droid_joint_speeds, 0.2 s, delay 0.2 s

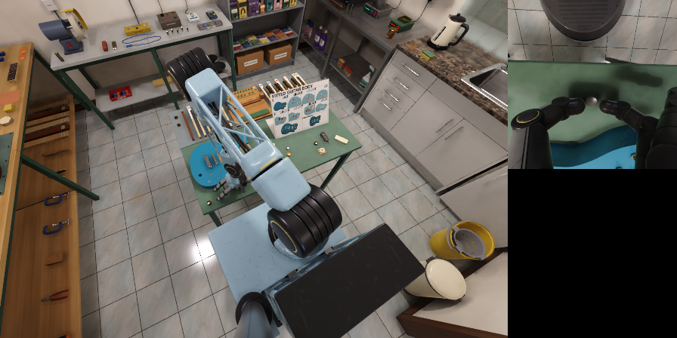R joints -10 71 -7 123 -31 -17 -48, 480 26 15, 1 4 -100, 8 100 4, 22, tips 0 -24 158, 30 125 157, 0 22 160, -30 124 157. Torso joints 824. Camera -2 172 1118, 43 -23 -87, -48 -88 0

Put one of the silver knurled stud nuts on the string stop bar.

[0.00, 0.00, 0.00, -0.01, 0.00, 0.00, 0.00, 0.88, 0.000, 0.019, 0.000, 0.000, 0.000, 0.000, 0.000, -0.013, 0.000, 0.000, 0.000, 0.000, 0.000]
